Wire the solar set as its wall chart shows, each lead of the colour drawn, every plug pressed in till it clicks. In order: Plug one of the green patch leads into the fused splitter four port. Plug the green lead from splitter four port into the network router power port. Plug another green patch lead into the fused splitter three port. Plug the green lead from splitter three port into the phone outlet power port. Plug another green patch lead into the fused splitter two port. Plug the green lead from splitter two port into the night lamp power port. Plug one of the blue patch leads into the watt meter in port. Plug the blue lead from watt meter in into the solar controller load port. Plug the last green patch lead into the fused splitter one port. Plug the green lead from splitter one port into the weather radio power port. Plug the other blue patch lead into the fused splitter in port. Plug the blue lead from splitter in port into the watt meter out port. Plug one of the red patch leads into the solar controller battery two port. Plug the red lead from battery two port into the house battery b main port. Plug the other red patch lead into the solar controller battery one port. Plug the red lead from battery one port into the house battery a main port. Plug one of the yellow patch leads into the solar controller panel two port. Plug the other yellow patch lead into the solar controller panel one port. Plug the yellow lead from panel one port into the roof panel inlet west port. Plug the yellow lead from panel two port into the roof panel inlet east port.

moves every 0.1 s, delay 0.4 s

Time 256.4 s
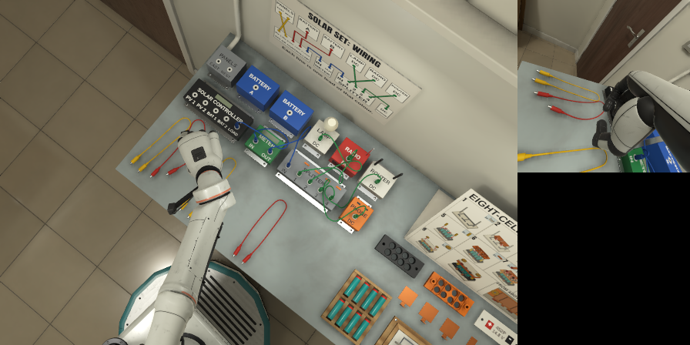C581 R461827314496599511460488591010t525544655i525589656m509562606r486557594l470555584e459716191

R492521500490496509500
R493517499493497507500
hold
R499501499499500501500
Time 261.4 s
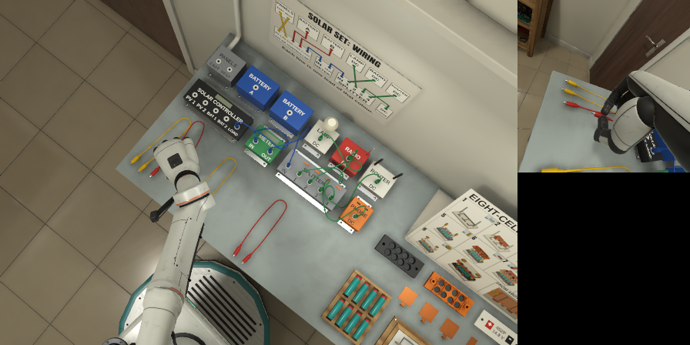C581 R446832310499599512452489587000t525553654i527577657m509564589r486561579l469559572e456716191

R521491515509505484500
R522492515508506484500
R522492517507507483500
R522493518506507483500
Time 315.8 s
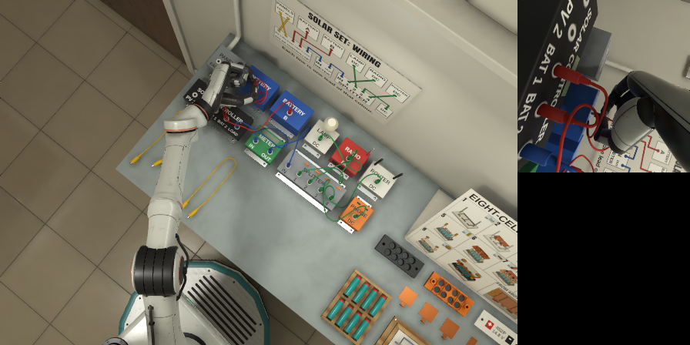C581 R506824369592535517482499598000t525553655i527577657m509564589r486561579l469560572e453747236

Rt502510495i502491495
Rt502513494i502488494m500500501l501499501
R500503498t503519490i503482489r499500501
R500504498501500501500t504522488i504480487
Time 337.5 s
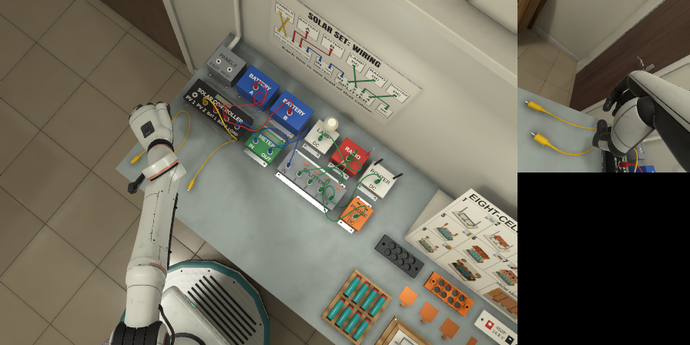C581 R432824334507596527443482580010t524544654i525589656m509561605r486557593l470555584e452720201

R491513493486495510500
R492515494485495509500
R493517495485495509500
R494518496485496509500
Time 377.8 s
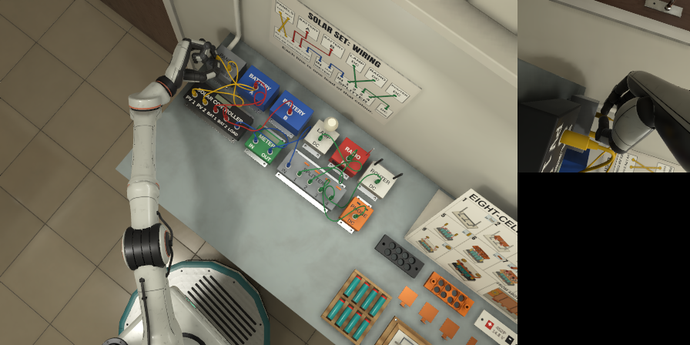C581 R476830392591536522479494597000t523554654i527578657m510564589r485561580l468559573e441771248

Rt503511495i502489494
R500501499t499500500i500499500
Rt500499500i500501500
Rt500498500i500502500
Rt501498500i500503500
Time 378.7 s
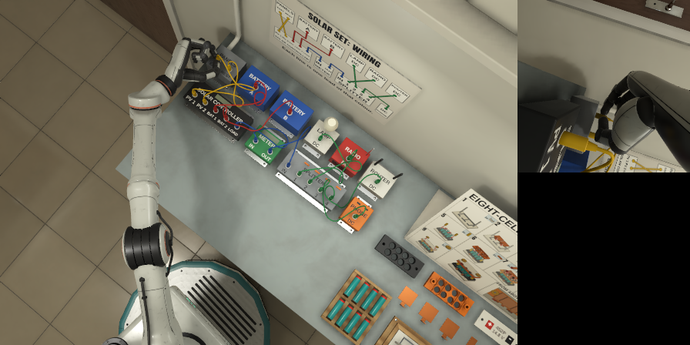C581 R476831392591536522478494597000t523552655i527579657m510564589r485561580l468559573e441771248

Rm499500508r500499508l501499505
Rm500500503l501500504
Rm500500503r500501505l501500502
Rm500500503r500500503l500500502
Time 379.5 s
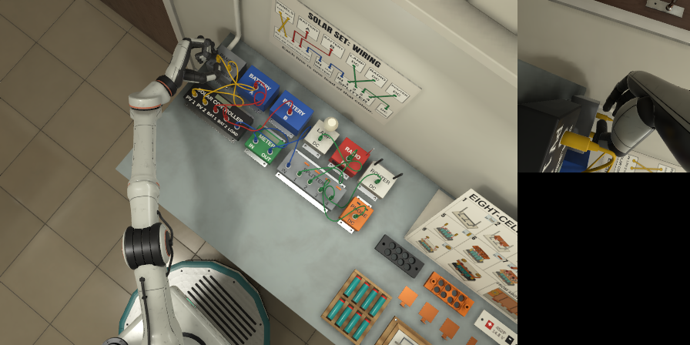C581 R477831392591536522479494597009t524545655i525589657m509561603r486557592l469556581e441771248

R496495498l501499501
R493491497
R490487496
R491480496501500500500
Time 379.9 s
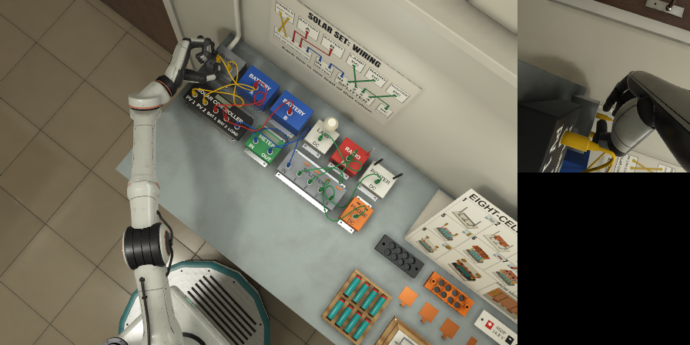C581 R476831392591536522478494597009t524545655i525589657m509562605r486557594l469556584e441771248

R494473497502500500500
R497467493502500501500
R497461487
R497460477500500502500
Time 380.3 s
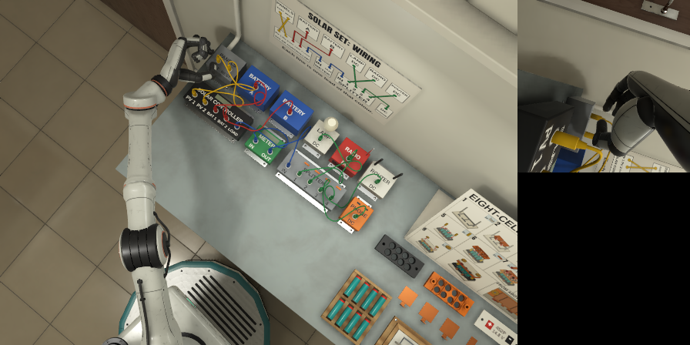C581 R473827391591536522478494597009t524545655i525589657m509562605r486557594l470555585e440769247

R497465465498501502500
R498472455496501502500
R498478451495501502500
R499483450494502502500
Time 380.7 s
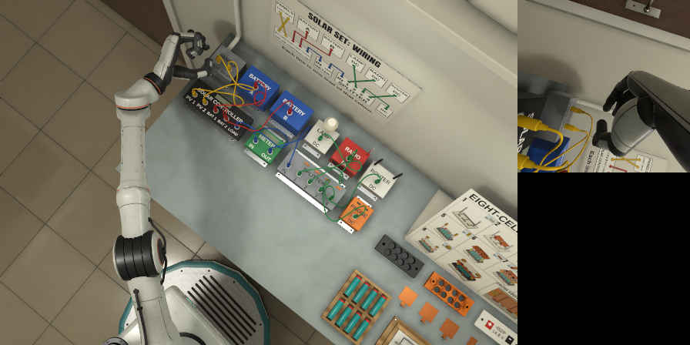C581 R471813387590536524478491597009t524545655i525589657m509562605r486557594l470555585e439760243

R499485449494502502500
R499486448495502502500
R499486447496502502500
R499488448496502502500
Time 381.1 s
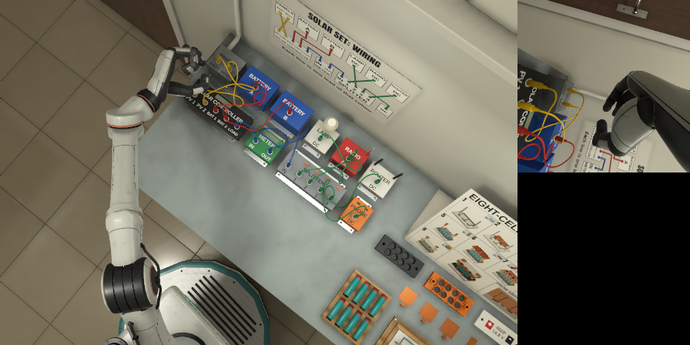C581 R470802368589540523477495597009t524545655i525589657m509562605r486557594l470555585e441740229

R499488448496502502500
R499489448497502502500
R500489447497502503500
R500489448498502503500
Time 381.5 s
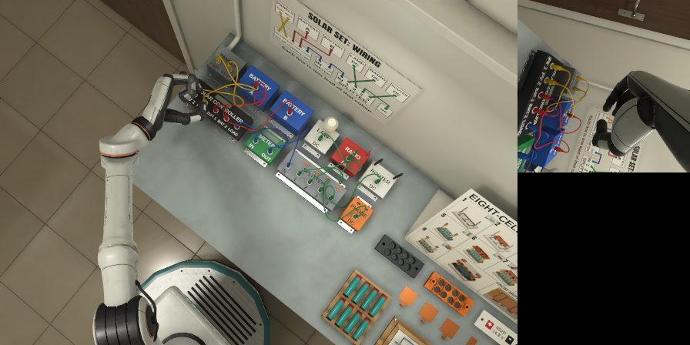C581 R470796346588543521477500597009t524545655i525589657m509562605r486557594l470555585e443725211

R500489449499501503500
R500490454499501502500
R500491459499501502500
R500493467500501502500
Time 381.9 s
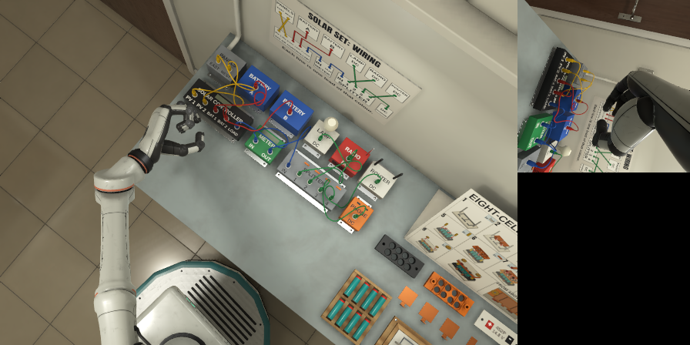C581 R470792324586546520477502597009t524545655i525589657m509562605r486557594l470555585e447716191

R500494473
R501497482499501501500
R501499492499501501500
hold
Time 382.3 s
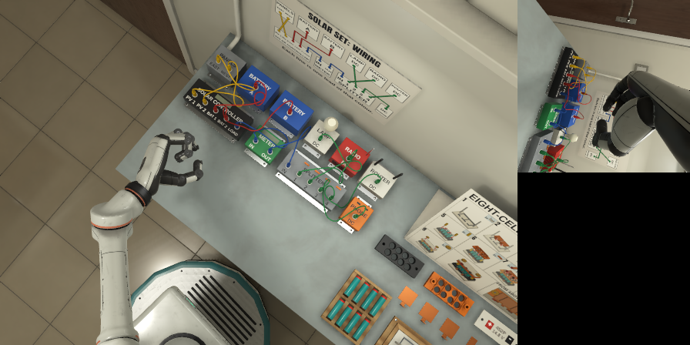C581 R469788305585549521475500597009t524545655i525589657m509562605r486557594l470555585e451712171

hold
hold
Rt500497500i500502500
Rt499491500i499508500
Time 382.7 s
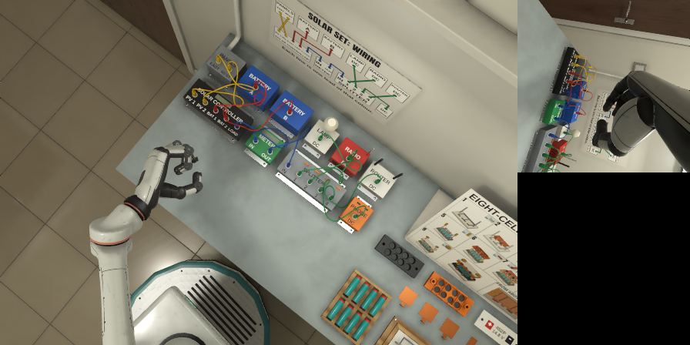C581 R469787299584550521475500597009t524545655i525589657m509562605r486557594l470555585e454712162

Rt498486502i498513502
Rt496485511i497516512
Rt497486518i497515519
Rt500492516i499509515
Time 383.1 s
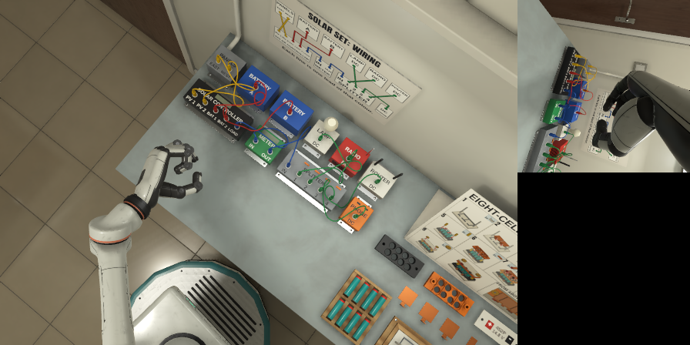C581 R469787299584550521476500597012t524543655i525590657m509562606r486557594l470555585e454712163

Rt501497508
Rt501498503
hold
Rt500501500
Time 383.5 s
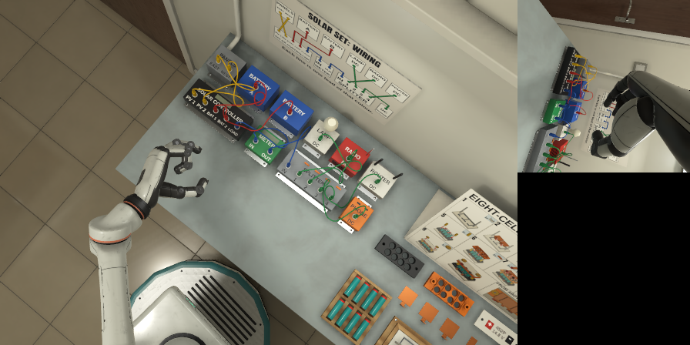C581 R469787299584550521476500597042t521523670i521612674m509562606r486557594l470555585e454712163

Rt500499500
hold
hold
hold
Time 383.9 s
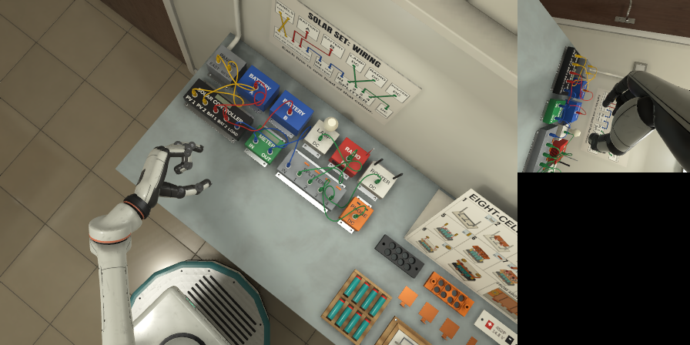C581 R469787299584550521476500597045t522521676i521613677m509562606r486557594l470555585e454712163

hold
R501499499
hold
hold
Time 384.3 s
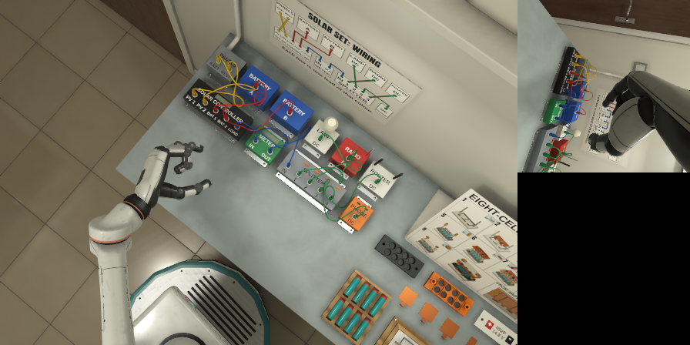C581 R469787299584550521476500597045t522520676i521613677m509562606r486557594l470555585e454712163

R501499499
hold
hold
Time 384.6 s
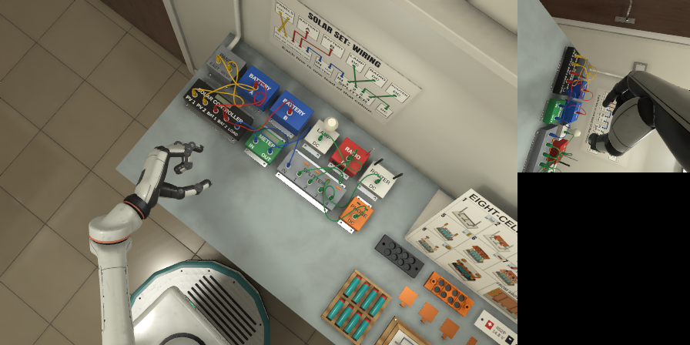C581 R469787299584550521476500597045t522520676i521613677m509562606r486557594l470555585e454712163

hold
hold
hold
hold
hold
hold
hold
hold
hold
hold
hold
R501499499
done
